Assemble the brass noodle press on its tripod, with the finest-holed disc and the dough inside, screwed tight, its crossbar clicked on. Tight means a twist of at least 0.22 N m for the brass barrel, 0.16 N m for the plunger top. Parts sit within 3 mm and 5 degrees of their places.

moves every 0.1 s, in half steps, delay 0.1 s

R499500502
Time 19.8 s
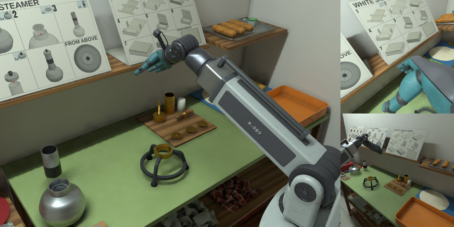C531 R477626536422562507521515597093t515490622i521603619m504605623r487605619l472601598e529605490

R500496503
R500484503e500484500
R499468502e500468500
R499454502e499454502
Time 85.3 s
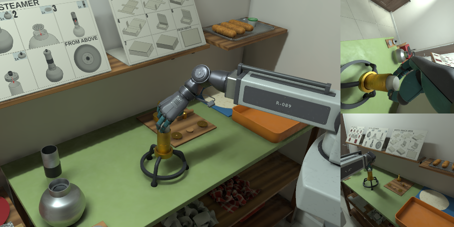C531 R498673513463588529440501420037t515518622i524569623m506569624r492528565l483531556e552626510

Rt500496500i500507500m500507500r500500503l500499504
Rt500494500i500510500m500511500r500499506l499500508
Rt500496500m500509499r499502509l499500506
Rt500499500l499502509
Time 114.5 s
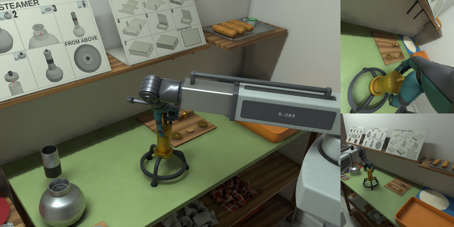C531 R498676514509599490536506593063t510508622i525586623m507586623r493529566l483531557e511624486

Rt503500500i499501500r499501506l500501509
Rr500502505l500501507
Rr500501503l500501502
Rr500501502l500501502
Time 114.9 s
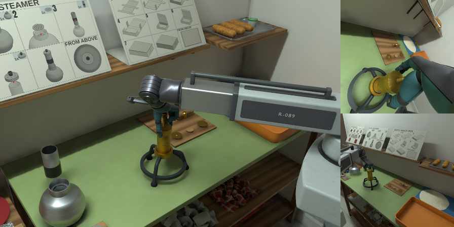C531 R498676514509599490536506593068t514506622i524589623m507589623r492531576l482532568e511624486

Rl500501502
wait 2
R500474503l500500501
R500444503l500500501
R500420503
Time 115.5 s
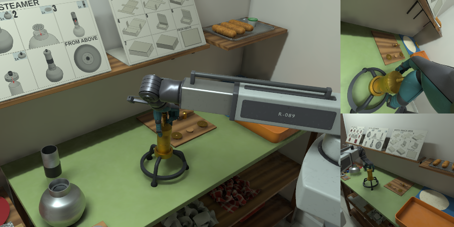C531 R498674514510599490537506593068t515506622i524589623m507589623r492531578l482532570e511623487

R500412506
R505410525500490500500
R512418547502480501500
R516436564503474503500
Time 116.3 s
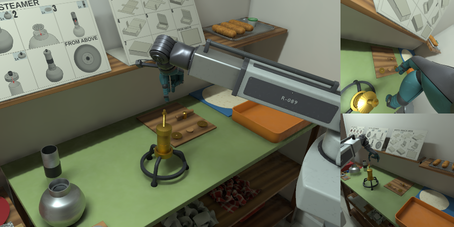C531 R502647530509599493516505599068t515506622i524589623m507589623r492531578l482532570e520601497

R525564599502474504500
R526572602503474503500
R525574599503474503500
R525576599503474505500
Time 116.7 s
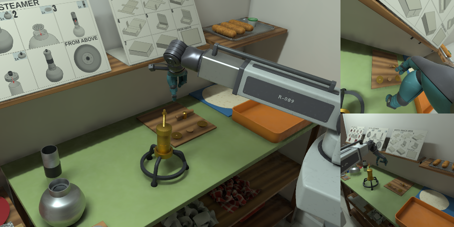C531 R508661552509600496495505600068t515506622i524589623m507589623r492531578l482532570e531614517

R526576602503474505500
R527574600503476505500
R525572596502476504500
R524570592502474504500
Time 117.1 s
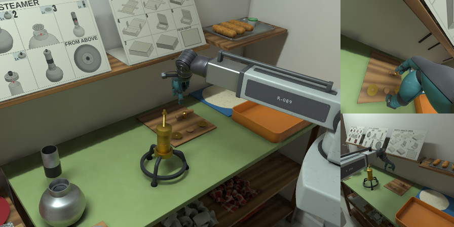C531 R513676573506600498476504597068t515506622i524589623m507589623r492531578l482532570e541627534

R523568586502474504500
R523566581502476504500
R520564578502474504500
R518558571502474507500
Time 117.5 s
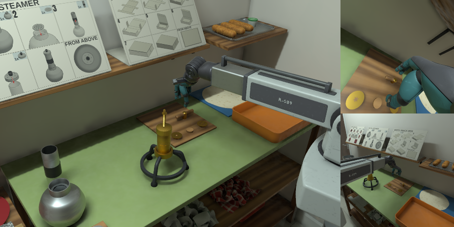C531 R518690590505600499459503591068t515506622i524589623m507589623r492531578l482532570e548638551

R519556567500476506500
R516552561502478504500
R512546553500480503500
R510534540500486503500
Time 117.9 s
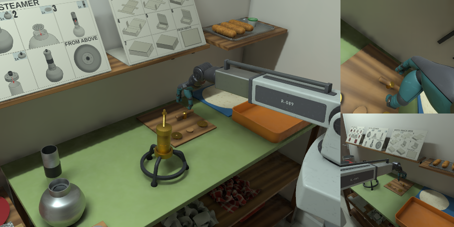C531 R521700602502600500445501583068t515506622i524589623m507589623r492531578l482532570e553646562

R508524528500490503500
R504514517
R502508507500498500500
R500502503
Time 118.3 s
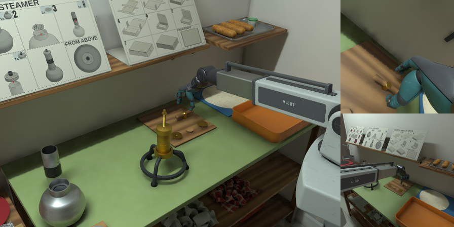C531 R522705609500600500438500578068t515506622i524589623m507589623r492531578l482532570e556651569

hold
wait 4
R498500499
hold
hold
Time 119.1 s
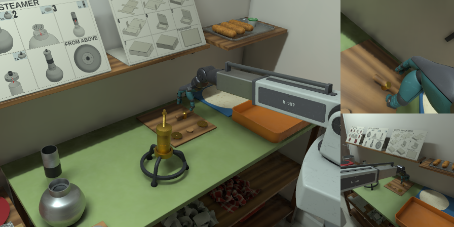C531 R522705609501600500438500578068t515506622i524589623m507589623r492531578l482532570e556651569

hold
R500524500500498500500t500504500i500498500m500497500
R498546499t500507500i500495500m500493500
R498550499t500510500i500492500m500490500
R500538500t500509500i500490500m500489500
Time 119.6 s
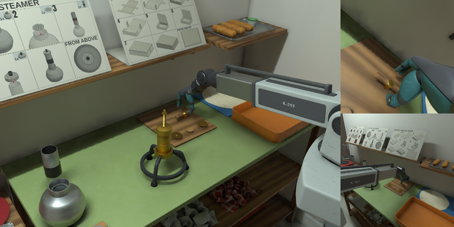C531 R522711609501600500437500578059t515511622i524585623m507584623r492531578l482532570e556657569

R500524500t500507500i500489500m500495500
R499512502t500505500i500495500m500495500
R500506500t500505500i500496500m500496500
Rt500498500i500497500
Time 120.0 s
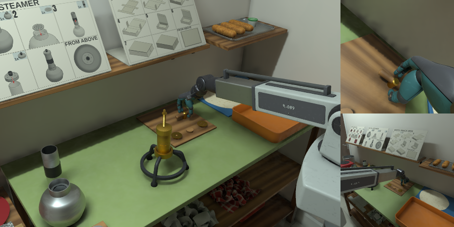C531 R522716609501600500437500578041t515520622i524575623m507576623r492531578l482532570e556660569

Rt501507498i499491499m499492498r500499497l501500498
R499500502t500497500i500499500m499500500r499500500l500500501
Rt500501500i501500500m500499500
Rt500502501i501499501m500498501r500500501
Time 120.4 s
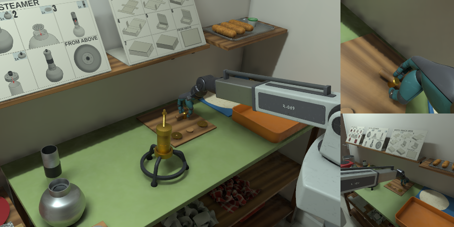C531 R522716609501600500437500578034t515521622i523570623m506571622r491531577l482532569e556660569

Rt500505500i500496500m500496500
Rt500505500i500494500m500495500
Rt500505500i500492499m500495500
Rt500505500m500495500
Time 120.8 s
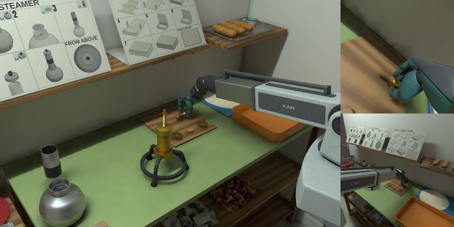C531 R522716609501600500437500578028t515525622i524567623m506567623r491531578l481532570e556660569

Rt500505500i500495499m500495500
Rt500505500m500495500
Rt499500500i500502500m500495500
Rt500505498i499501500m500498499
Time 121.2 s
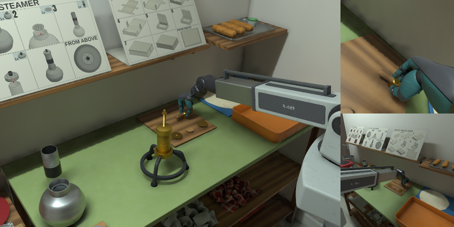C531 R522716609501600500437500578017t515529622i524561622m506561623r491531578l482532570e556660569

Rt501513495i499496499m500495497r500499497l501500498
Rt502517494i499494498m500494496r500499496l502499496
Rt501512496i499495499m500494497r500499496
R500492500t501513496i499494499m499492497r500499496l502500496
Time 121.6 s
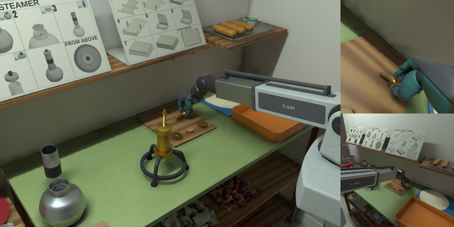C531 R522716609501600500437500578015t515532621i524562622m506561623r491530576l482532568e556660569

R500482500r500499496l502500496
R500470500r500499496l501499496
R498460496r500499496l501499496
R489446467t501513495i499493498r500499496l500499496
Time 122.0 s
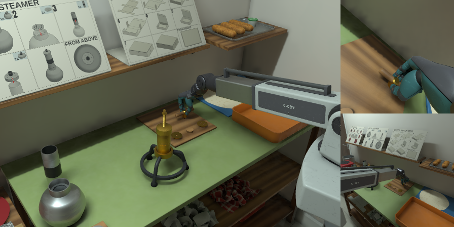C531 R522712608501600500437500578015t516532621i524562623m506561623r492529572l484531562e556655569

R481436433t501516494i499492498m500491496r500499496
R476430415t501518494i498491498m500490496r500499496l500500498
R477430411t501519493r500500496l500501498
R475430410i498490497
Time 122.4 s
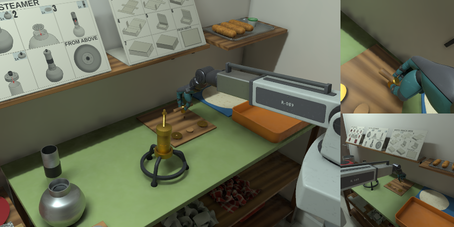C531 R519698595501600501437500578014t515532621i523562623m506561623r492528568l483530558e554643554

R473426405m500490495r500500497
R473426405
R473424405
R473424405
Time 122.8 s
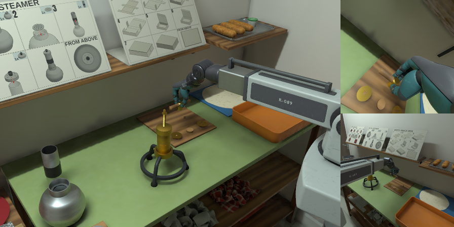C531 R513683575501600501437500578014t515532621i523562622m506561622r492528565l483531557e551630535

R472424404497498500500
R472426404
R472426407
R473426405500498500500
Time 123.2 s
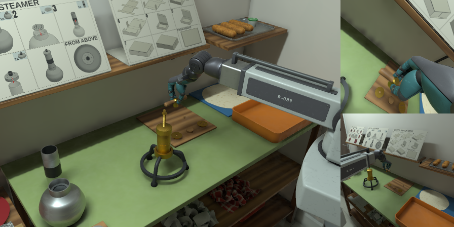C531 R509669557500600501437500578014t515532621i523562622m506561622r492528565l483531557e549620522

R472424404
R473432405
R474440408
R475454412
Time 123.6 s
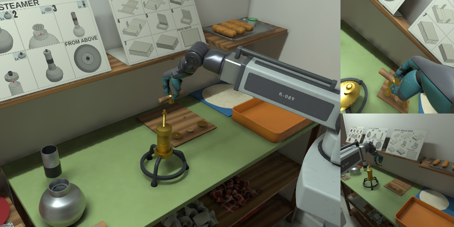C531 R503653537500600501437499577014t515532621i523562622m507561622r492528565l483531557e545608505

R476466418
R478482433
R484494449
R489502467497498500500
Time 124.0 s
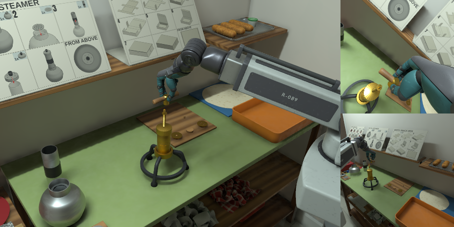C531 R499646519500600501437499577014t515532622i523562622m507561622r492528565l483531557e542602491

R494502482
R498502493
hold
hold
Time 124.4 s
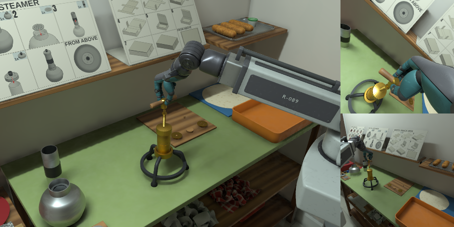C531 R497646514500600501436500577014t515532622i523562622m507561622r492528565l483531557e541602487

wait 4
R500498506
hold
hold
hold
